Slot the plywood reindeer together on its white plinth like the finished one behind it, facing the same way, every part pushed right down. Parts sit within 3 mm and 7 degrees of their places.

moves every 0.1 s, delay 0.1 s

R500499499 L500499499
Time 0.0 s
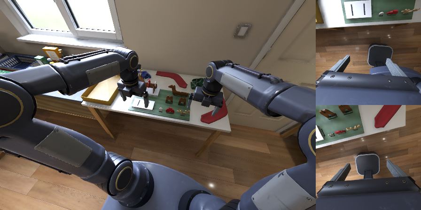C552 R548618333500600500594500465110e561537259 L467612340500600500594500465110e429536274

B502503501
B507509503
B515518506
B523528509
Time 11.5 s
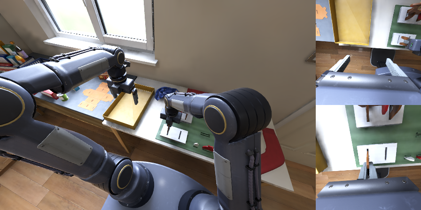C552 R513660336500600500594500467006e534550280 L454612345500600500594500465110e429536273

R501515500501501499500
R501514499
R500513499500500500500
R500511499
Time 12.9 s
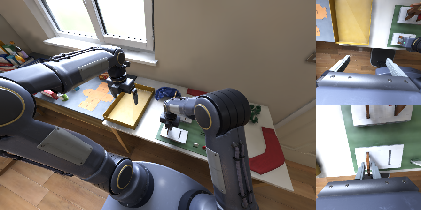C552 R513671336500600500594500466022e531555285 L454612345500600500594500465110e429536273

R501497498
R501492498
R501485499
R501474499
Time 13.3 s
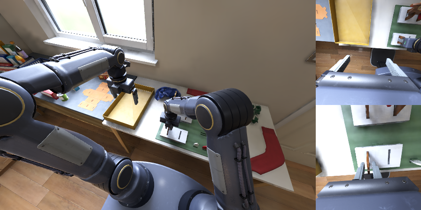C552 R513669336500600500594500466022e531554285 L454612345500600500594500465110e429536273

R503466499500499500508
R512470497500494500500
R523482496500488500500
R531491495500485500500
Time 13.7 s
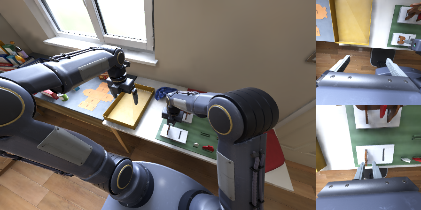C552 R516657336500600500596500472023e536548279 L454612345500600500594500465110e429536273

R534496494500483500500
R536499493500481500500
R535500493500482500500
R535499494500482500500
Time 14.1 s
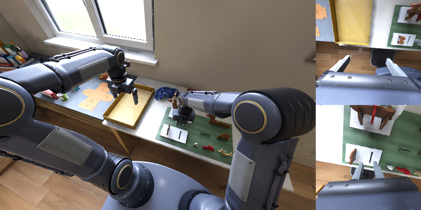C552 R531655333500600500600500498030e547545277 L454612345500600500594500465110e428536273

R536499494500482500500
R536499493500482500500
R535499493500482500500
R536499493500481500500
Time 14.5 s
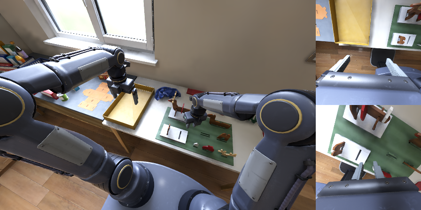C552 R546655331499600500597500525030e558544275 L454612345500600500594500465110e428536273

R536499494500481499500
R536499494500482499500
R535499494500482500500
R536499493500482500500
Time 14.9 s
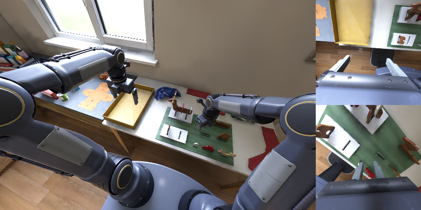C552 R561655329500600500586500550030e569544271 L454612345500600500594500465110e428536273

R536499493500482500500
R536499494500481500500
R536498494500481500500
R536499494500482500500
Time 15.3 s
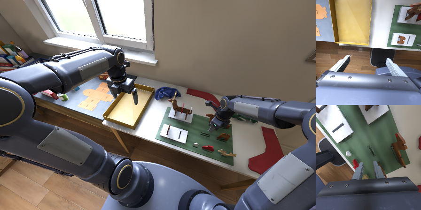C552 R576655327499600500569500572030e578545268 L454612345500600500594500465110e428536273

R535499494500482500500
R535499494500482500500
R534500494500482499500
R530505495501484499500
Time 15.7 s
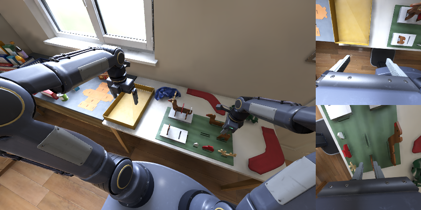C552 R590655325499600500551501586030e586547264 L454612345500600500594500465110e428536273

R523511495500487500500
R513514497500493500500e505507506
R504512499
R499507499
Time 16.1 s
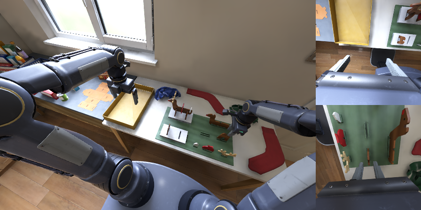C552 R600659323500600500534500594030e590549264 L454612345500600500594500465110e428536273

R500503499500500500500
hold
hold
hold
R499504500501500500487
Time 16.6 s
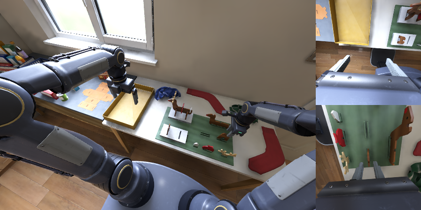C552 R600661323500600500533500594030e590550265 L454612345500600500594500465110e428536273

R499510501
R500518500
R500523500
R500520499
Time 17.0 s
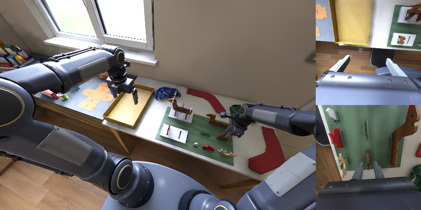C552 R600666324500600500533500594026e591552268 L454612345500600500594500465110e428536273

R500514499
R500506499
hold
hold
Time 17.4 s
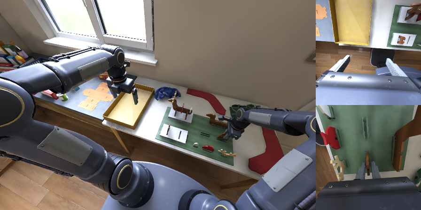C552 R600672324500600500533500594017e592555271 L454612345500600500594500465110e428536273

R500499499500500500483
hold
hold
hold
hold
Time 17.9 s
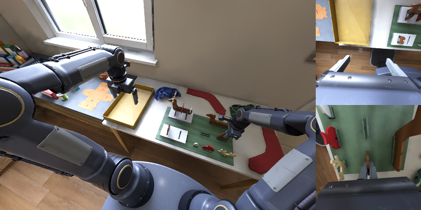C552 R600672324500600500533500594006e592555271 L454612345500600500594500465110e428536273

hold
hold
hold
hold
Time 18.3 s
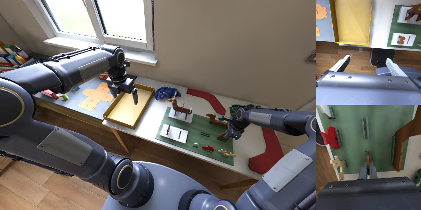C552 R600672324500600500533500594006e592555271 L454612345500600500594500465110e428536273

R499498499
R500493499
R499486499
R496476500500502500500
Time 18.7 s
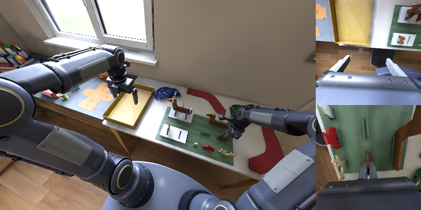C552 R600671324500600500533500594006e592554271 L454612345500600500594500465110e428536273

R491471500500506500500
R483477501500511500500
R476487501500516500500
R472494501500518500500
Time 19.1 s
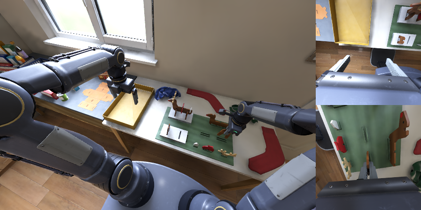C552 R596661324500600501542500591006e589549266 L454612345500600500594500465110e428536273

R472496501500518500500
R472497501500518500500
R472497501500519500500
R471497501500519500500
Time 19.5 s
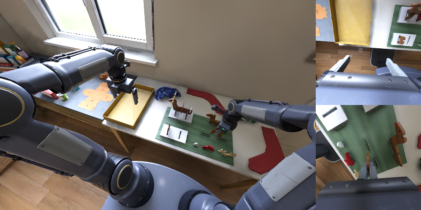C552 R583659325500600501567499574006e582546267 L454612345500600500594500465110e428536273

R472497502500518500500
R472497502500518501500
R472497501500519501500
R472497501500519500500
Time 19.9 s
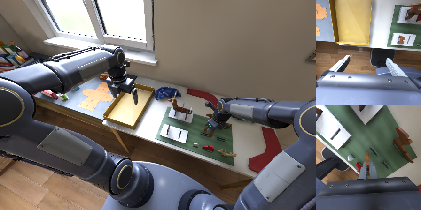C552 R570658326500600500585500552006e574545269 L454612345500600500594500465110e428536273

R472497501500518500500
R473497502500518500500
R472497502500519500500
R472497501500519500500
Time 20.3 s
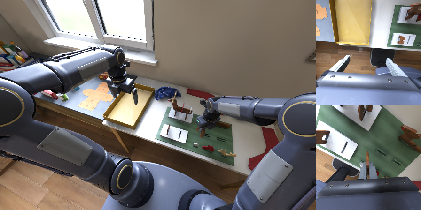C552 R558657327500600500596500527006e567543271 L454612345500600500594500465110e428536273

R471497501500519501500
R472496501500518501500
R473496501500518500500
R473497501500518500500
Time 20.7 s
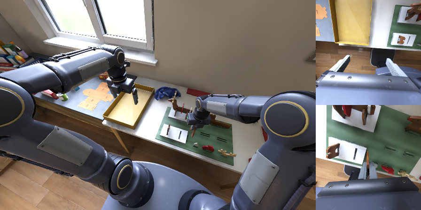C552 R546655328500600500600500499006e558542272 L454612345500600500594500465110e428536273

R472498501500519500500e474500502
R474501501500518500500
R476505501501515500500
R485510500500510500500
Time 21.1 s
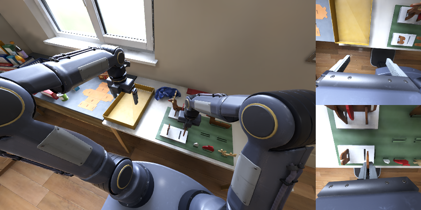C552 R534656329500600500596500473006e548543273 L454612345500600500594500465110e429536273

R495512500500504501500
R500508500
hold
R500500498
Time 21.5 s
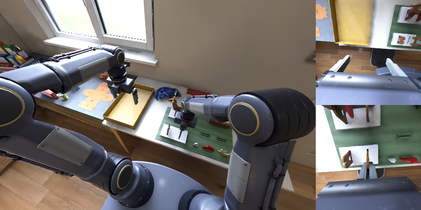C552 R532660329499600500594500467006e544545275 L454612345500600500594500465110e428536273

hold
hold
hold
R500505499500501499500
R500512500
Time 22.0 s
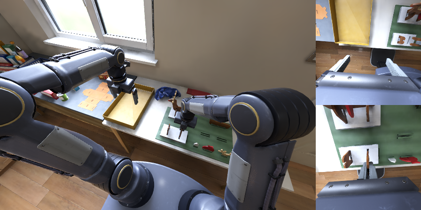C552 R532660329499600500594501467006e544545276 L454612345500600500594500465110e428536273

R500515500
R500515499
R501513499501500500500
R501511499
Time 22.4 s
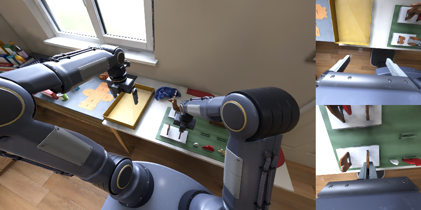C552 R531665329500600500594499466006e542547279 L454612345500600500594500465110e429536273

R500510499
R500509499
R500506499
hold
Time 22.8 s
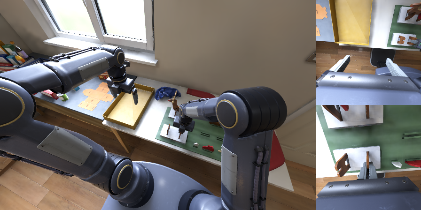C552 R531670329501600500594500466006e541550282 L454612345500600500594500465110e428536273

hold
hold
hold
hold
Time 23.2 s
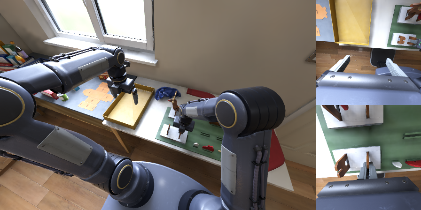C552 R531670329501600500594500466006e541550282 L454612345500600500594500465110e429536273

R501501499500500500511
R501500499500500500516
hold
hold
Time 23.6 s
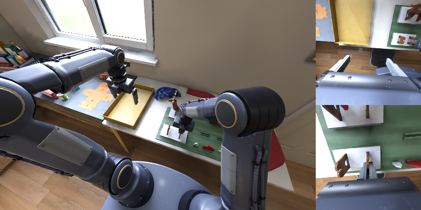C552 R531670329501600500594499466006e541550282 L454612345500600500594500465110e429536273

hold
R500499498
hold
R500498499
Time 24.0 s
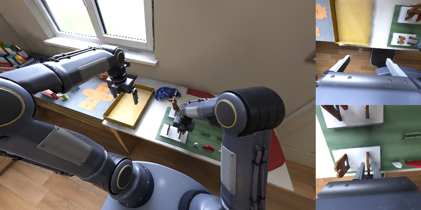C552 R532671329501600500594499466022e541550282 L454612345500600500594500465110e428536273

R500493500
R501485499
R501473499
R503466499500498500508
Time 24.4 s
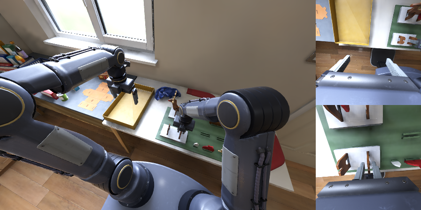C552 R531668329501600500594499466022e542548280 L454612345500600500594500465110e429536273

R512471502500493500500
R522481505500487500500
R527491507500484500500
R529496507500482500500
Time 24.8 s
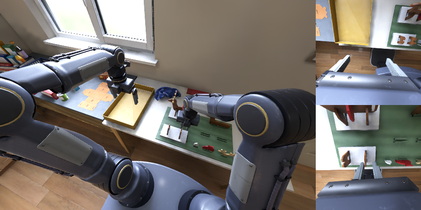C552 R536656330501600500597500476030e548544274 L454612345500600500594500465110e429536273

R530499506500482500500
R530499506500481500500
R529499507500482500500
R530499507500482500500
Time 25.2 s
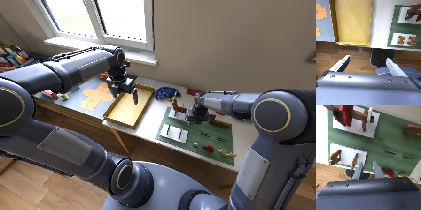C552 R547655333500600500600500499030e557545275 L454612345500600500594500465110e428536273

R530499507500481500500
R530498507500481500500
R530498507500482500500
R529499506500482500500
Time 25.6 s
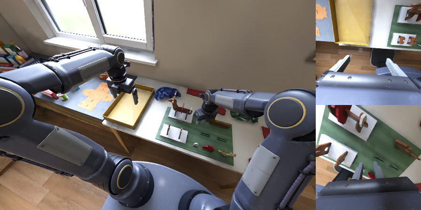C552 R561655337500600500595500530030e566547276 L454612345500600500594500465110e428536273

R529499506500482500500
R529499507500481500500
R529499507500482500500
R530499507500482500500
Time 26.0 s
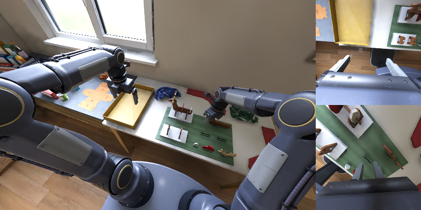C552 R572655340500600500586500552030e574550277 L454612345500600500594500465110e428536273

R530499507501481500500
R529499507501481500500
R529499507500482500500
R529501507500482499500
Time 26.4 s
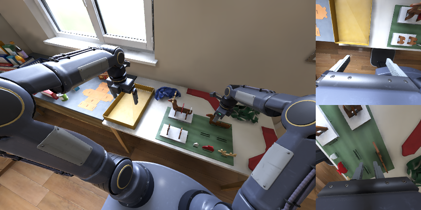C552 R586654344499600500565500576030e582553278 L454612345500600500594500465110e428536273

R529506507500482500500
R528513506500482500500
R523525505501485500500
R516532503501490500500
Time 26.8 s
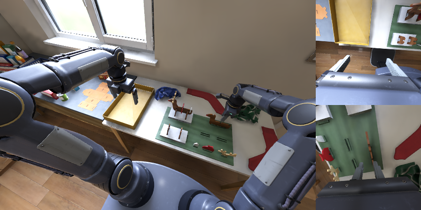C552 R598656347499600499546501589030e589560280 L454612345500600500594500465110e428536273

R509528502500495500500
R502518500
R499508499
hold
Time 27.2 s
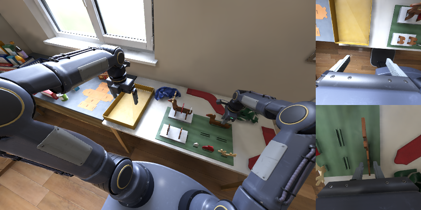C552 R603669349499600499534501594030e592567284 L454612345500600500594500465110e428536273

R500500500
hold
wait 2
R500503499501500499500
R499508500501499499487
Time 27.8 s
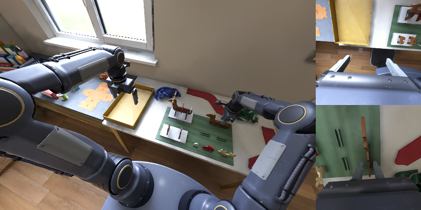C552 R603670349500600499534501594030e592567285 L454612345500600500594500465110e428536273

R499515500
R500520500
R500518499
R500512499
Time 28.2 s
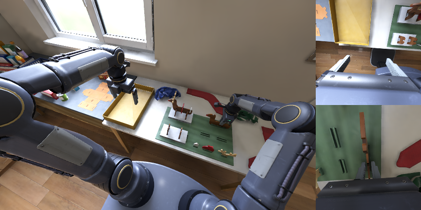C552 R603676349500600500533500594017e593570287 L454612345500600500594500465110e428536273

hold
R500501499
R500499499501501500483
hold
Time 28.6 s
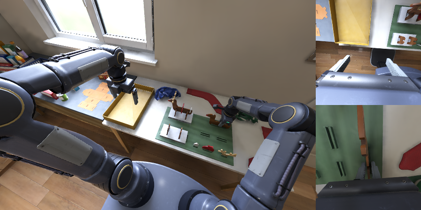C552 R603679349500600500533500594017e593572288 L454612345500600500594500465110e428536273

R500499499500500500500
hold
hold
hold
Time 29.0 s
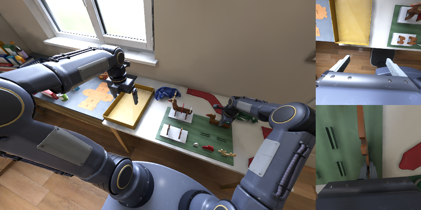C552 R603679349500600501534499594006e593571288 L454612345500600500594500465110e428536273

hold
hold
hold
R500493499
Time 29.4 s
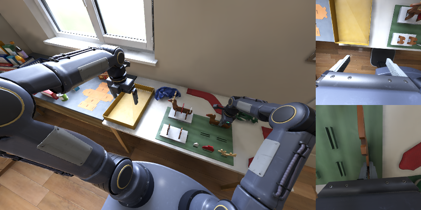C552 R603679349500600500534499594005e593572288 L454612345500600500594500465110e428536273

R500485499
R497475499
R491469498
R477471495
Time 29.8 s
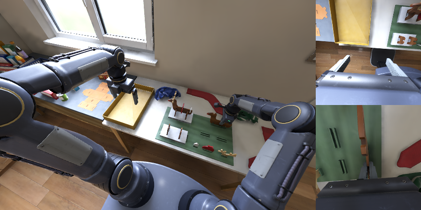C552 R603674349500600501533499594005e592568286 L454612345500600500594500465110e428536273

R464478492
R455483490
R452484489
R451484489
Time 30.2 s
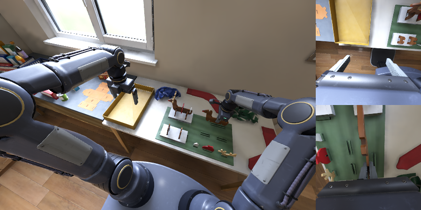C552 R589663346501600501533499594005e586559282 L454612345500600500594500465110e428536273

R450484489
R449484488e476484495
R450485488e476486495
R450485489
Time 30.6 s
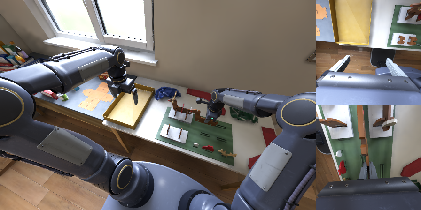C552 R568657342501600501533499594005e577552279 L454612345500600500594500465110e428536273

R450485489
R451484489499500501500
R451484488
R452485489
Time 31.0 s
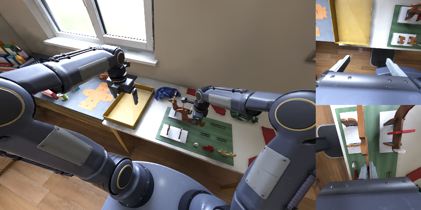C552 R546651337500600500534500594005e567547276 L454612345500600500594500465110e428536273

R453487489
R462493491
R474500493
R486506496
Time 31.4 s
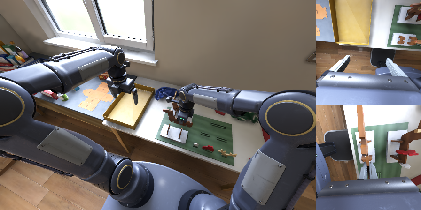C552 R528646333500600500533500594005e559545275 L454612345500600500594500465110e429536273

R494510498
R500508499
hold
R501500499
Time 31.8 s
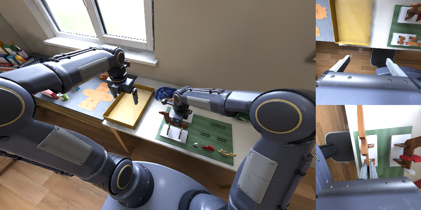C552 R523649332500600500533500594005e556546277 L454612345500600500594500465110e429536273

hold
hold
hold
R500504499
R500510500
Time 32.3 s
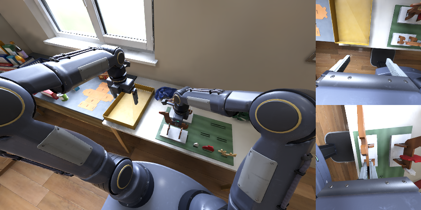C552 R523649332500600500533500594005e556546277 L454612345500600500594500465110e428536273

R501515500
R501517500
R500517499501500500500
R500515499
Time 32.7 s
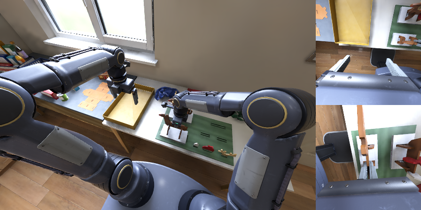C552 R523655333500600500533500594005e555548280 L454612345500600500594500465110e428536273

R500512499
R500509499
R501509498
R501509499
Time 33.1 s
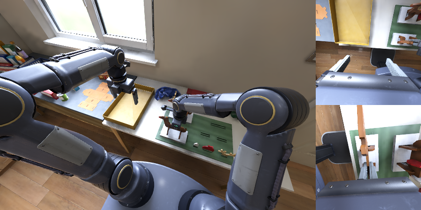C552 R523662332500600500533500594005e554550283 L454612345500600500594500465110e428536273

R500509499
R500509499
hold
R501501499
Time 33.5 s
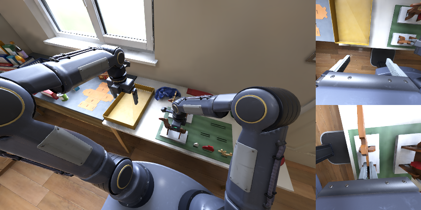C552 R523665332500600500533500594005e553552285 L454612345500600500594500465110e429536273

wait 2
R500501499500500500512
R500500499500500500517
hold
R501499499
R501499499
